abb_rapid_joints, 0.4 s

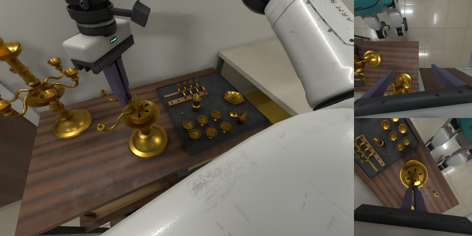R joints 111 23 -93 93 -71 93 -149, 448 -68 211, 1 2 -100, -63 78 1, 7. L joints 143 40 -123 87 -52 98 -142, 450 260 324, 0 0 -100, 0 100 0, 128. Torso joints 274. Base. Head -32 52. Camera 134 -40 476, 53 -33 -78, -53 -85 0
T_ROB_R: MoveAbsJ [110.7,23.4,-93.0,92.8,-70.9,93.3,-149.4], vmax, fine, tool0;
T_ROB_R: g_MoveTo 6.9;
T_ROB_L: MoveAbsJ [143.3,40.3,-123.2,87.4,-52.3,97.7,-142.1], vmax, fine, tool0;
T_ROB_L: g_MoveTo 128.0;
Set_torso [273.6];
Set_base [0.0,0.0,0.0];
Set_head [-32.0,51.6];

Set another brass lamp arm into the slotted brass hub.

T_ROB_R: MoveAbsJ [110.4,23.6,-93.7,93.4,-71.2,92.3,-149.3], vmax, fine, tool0;
T_ROB_R: g_MoveTo 0.0;
T_ROB_L: MoveAbsJ [143.4,40.3,-123.2,87.3,-52.2,97.8,-142.1], vmax, fine, tool0;
Set_head [-31.9,51.6];
